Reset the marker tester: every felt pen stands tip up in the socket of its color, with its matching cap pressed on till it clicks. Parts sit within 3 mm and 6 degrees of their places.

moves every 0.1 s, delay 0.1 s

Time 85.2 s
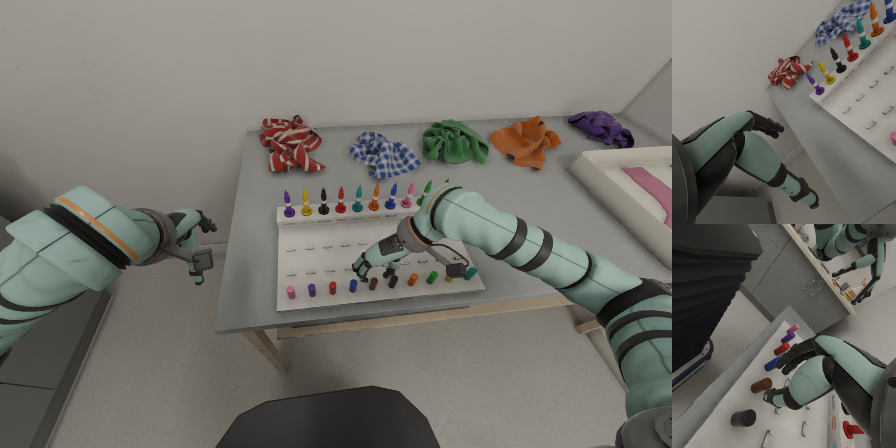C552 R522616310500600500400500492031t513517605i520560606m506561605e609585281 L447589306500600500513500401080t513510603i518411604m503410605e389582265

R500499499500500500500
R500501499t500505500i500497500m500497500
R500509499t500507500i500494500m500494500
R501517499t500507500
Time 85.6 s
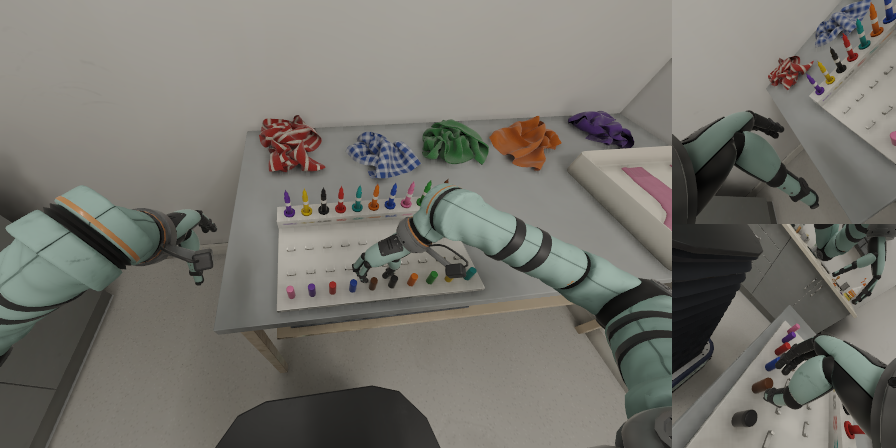C552 R522617310500600500400500492027t513520605i520559606m506559605e608586281 L447589306500600500513500401080t513510603i518411604m503410605e389582265

R501516499t500506500i500494500m500494500
R500511499t500506500i500494500m500494500
R500505499t500506500i500494500m500494500
Rt500506500i500494500m500494500
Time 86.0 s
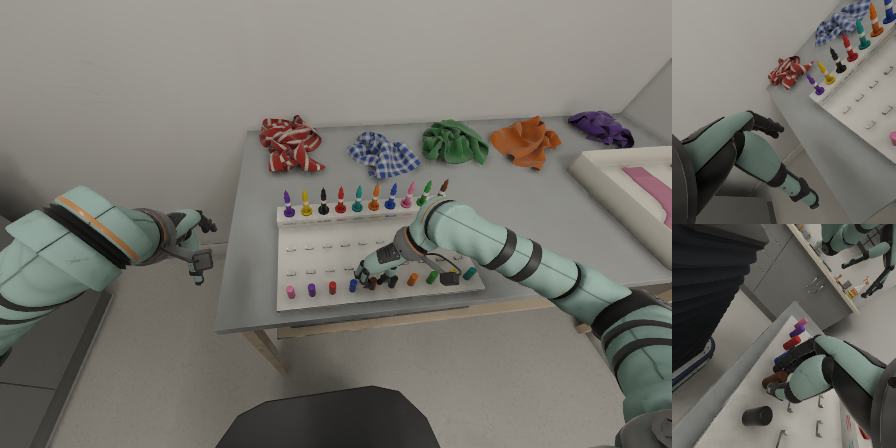C552 R523624310500600500400500492012t513527605i520551606m506552606e608589278 L447589306500600500513500401080t513510603i518411604m503410605e388582265

R500499499500500500500t500503499i500498499m500499499
Rt501508497i500497498m499498498
R500499499t501512496i499496498m499496498
R500497499t501513495i499495498m499495497
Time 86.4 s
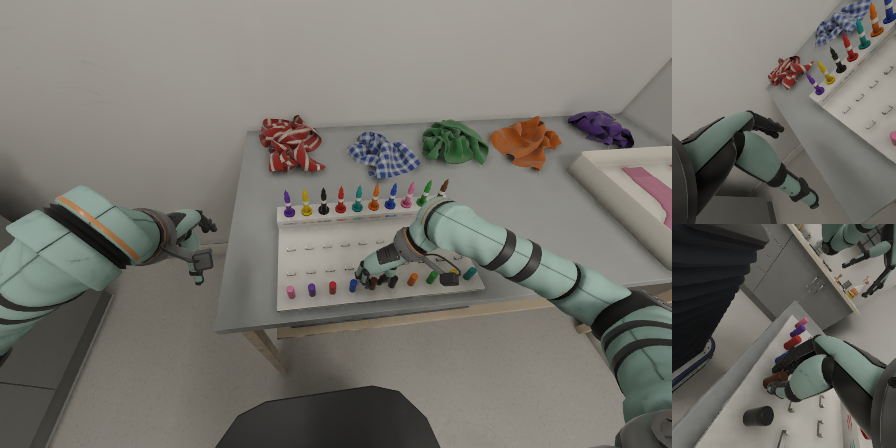C552 R523624310500600499400500492010t513528605i520550605m505551605e608590278 L447589306500600500513500401080t513510603i518411604m503410605e389582265

R500491499t501508498i499496499m500496499
R501483501t501507498
R504472511
R509465523m500496498e501479516
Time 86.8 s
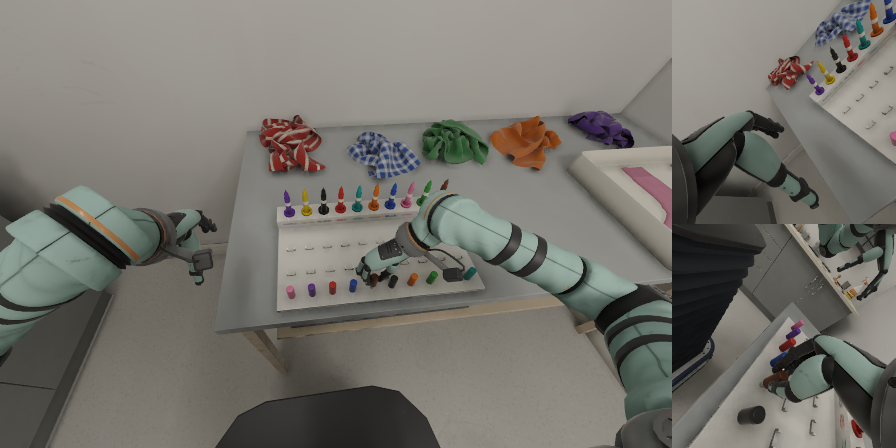C552 R523619310500600500400500492009t513529605i520550605m505551606e608587280 L447589306500600500513500401080t513510603i518411604m503410605e389582265

R520465534e503477514
R530468542t501508497i499495498e505475511
R538471545t501510497m500495498e504476509
R541475546t501511497i499494498
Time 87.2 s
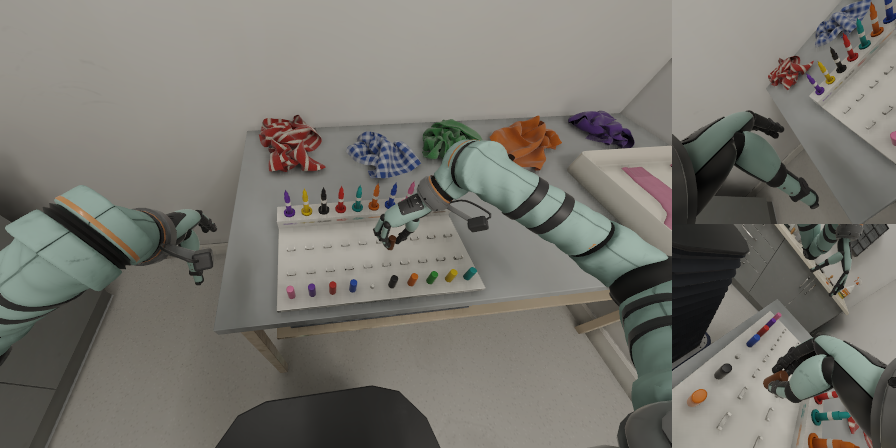C552 R533605327500600499400500491009t513529604i520550605m505550605e610577285 L447589306500600500513500401080t513510603i518411604m503410605e389582265

R542479546
R542483546
R542487546
R541490546
